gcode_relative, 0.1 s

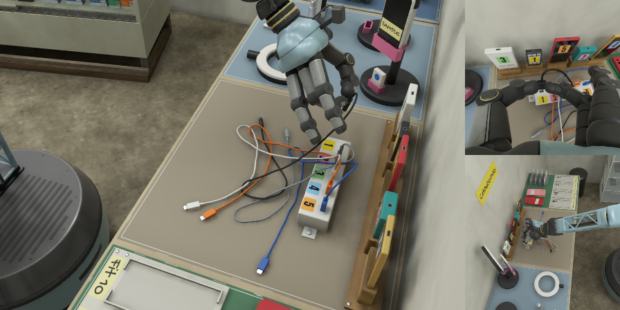R 995 100 153, 74 -20 -64, -23 -97 4, 9, tips 0 -18 159, 30 95 177, 0 14 160, -30 95 176. Camera 1022 -598 721, -23 64 -73, 94 33 -1

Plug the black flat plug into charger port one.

G91 G1 X2.8 Y-1.1 Z-12.8 A-1.7 B-2.6 C1.6 S0.0
